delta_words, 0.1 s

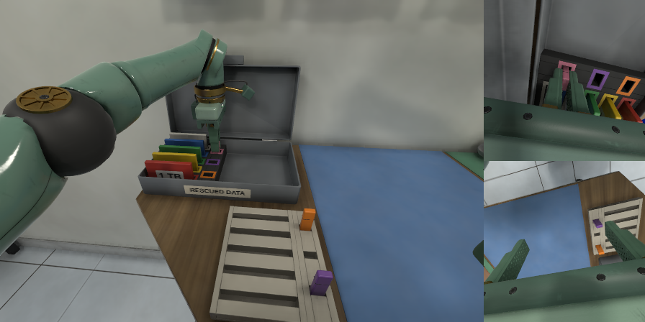R 179 84 42, 0 100 0, -100 0 10, 110. L -68 263 456, 1 100 0, -8 0 -100, 8. Base. Head 6 34. Camera 315, 0 56 83, 100 0 0

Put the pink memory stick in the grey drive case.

R right 0 L away 1 open 16 B500500500 E501500
